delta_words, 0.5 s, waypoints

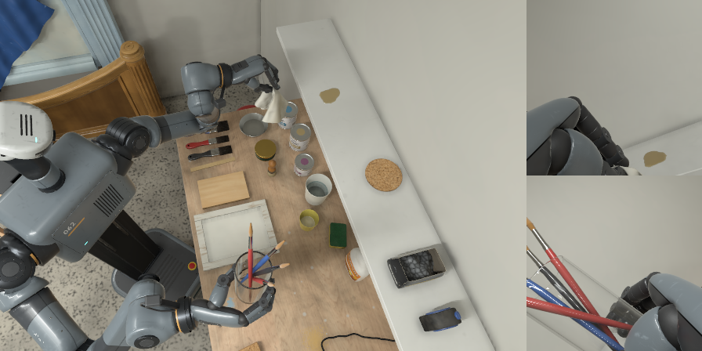R -3 687 131, 64 0 77, 77 -1 -64, 40, tips 17 16 123, 26 73 124, 6 71 124, -15 72 120. L 40 761 670, 66 75 8, -65 62 -43, 0, tips 16 -34 124, 24 -48 124, 6 -47 124, -13 -48 121. Camera 2240, 1 89 45, 100 -1 0

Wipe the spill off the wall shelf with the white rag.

R left 1 up 2 tipaway 0 close 15t503527495i499483496m500490496r499495499 L right 40 down 14 away 12 tipaway 0t502483495i499508496m500503498r499500500
